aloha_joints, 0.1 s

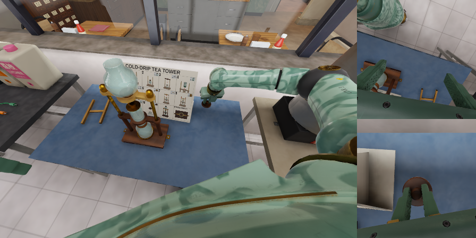R joints 77 54 -94 92 83 -73 81, 536 -338 116, 26 -6 -96, -25 -97 0, 20. L joints 106 80 -78 136 152 -129 -99, 317 323 373, 1 1 -100, 39 92 1, 110. Torso joints 331. Base. Camera 136 -24 635, 53 -18 -83, -33 -95 0
[1.858, 1.402, -1.370, 2.381, 2.652, -2.251, -1.723, 1.00, 1.350, 0.950, -1.640, 1.612, 1.446, -1.273, 1.415, 0.18, 0.331, 0.000, 0.000, 0.000]

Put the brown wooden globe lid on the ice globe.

[1.856, 1.402, -1.370, 2.381, 2.650, -2.250, -1.724, 1.00, 1.438, 0.993, -1.638, 1.774, 1.526, -1.418, 1.544, 0.10, 0.331, 0.000, 0.000, 0.000]
